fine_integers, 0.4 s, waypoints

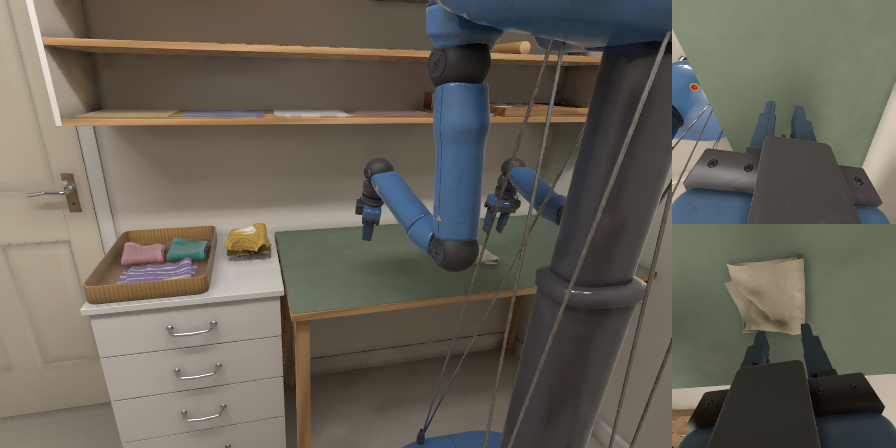R 489 -208 126, 10 9 -99, 1 -100 -9, 43. L 394 284 177, 34 1 -94, 91 -26 33, 23. Base. Camera -641 586 620, 91 -18 -36, -19 -98 2
48878,-20828,12623,-30463,-133,-1586,4286,39406,28393,17685,23067,17692,4109,2348,0,0,0

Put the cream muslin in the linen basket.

48875,-20687,12659,-30485,-134,-1588,4286,39407,28544,17638,23053,17685,4086,2348,558,-3941,-6
